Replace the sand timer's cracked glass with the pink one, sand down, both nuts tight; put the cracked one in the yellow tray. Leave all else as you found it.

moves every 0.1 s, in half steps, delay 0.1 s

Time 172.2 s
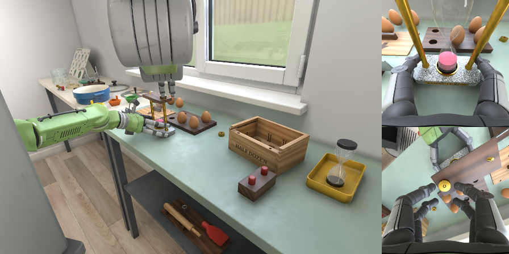C526 R473554440500600500479500598037t518473646i518526647m482524647r482476646e481515367 L459592446566542562569500427102t519563649i518446651m482428646r482579643e388543339

R502478498502498500500t500503500i500499500e500482502
R508480497500492500500t500501500m500501500r500498500e502480500 Le500500502
R522486496500482500500e508478497 Le500502502
R538494495500470500500r500499500e515482493
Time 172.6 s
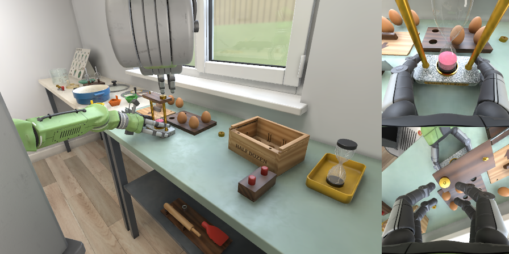C526 R474550439500600500477500597038t519473647i518527647m482526647r482474647e482511366 L459592446566542562569500427102t519563649i518446651m482428646r482579643e388543339

R558498494500454500500e523484490 Lr500469509e500498502
R574500493500440500500e527484489 Le500500502
R592500490500428500500
R602498490500420498500 Lm500526506
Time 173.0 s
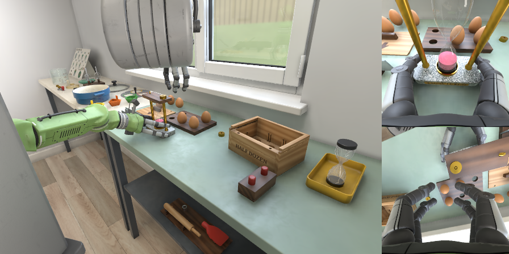C526 R485549439500600500448500585038t519473647i518527647m482527647r482473647e486507364 L459592446566542562569500427102t519563649i518446651m482428647r482580643e388543339

R606498491500414498500 Li500519501r500469509
R604500492500414500500
R598506491500416500500
R584518491502420498500 Li500518501m500525505
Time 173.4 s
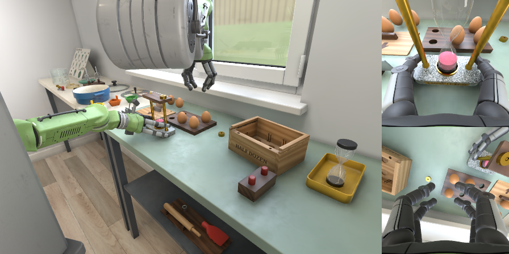C526 R507549437499600500409499541038t519473647i518527647m482527647r482473647e494503363 L459592446566542562569500427102t519564649i518446651m482428647r482580643e388543339

R562538493502428498500
R540558495500434498500
R520580497500438498500
R506596499502440498500
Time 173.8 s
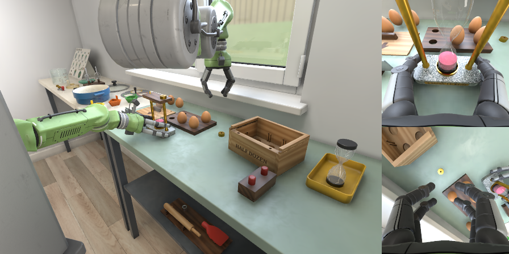C526 R521557436499600500401499488038t519473647i518527647m482527647r482473647e499504363 L459592446566542562569500427102t519564649i518446651m482428647r482580643e388543339

R498602498502442500500 Lm500524505
R496596499502446500500 Lt500495501i500517501r500470509
R498580498502454500500
R497566496502464498500
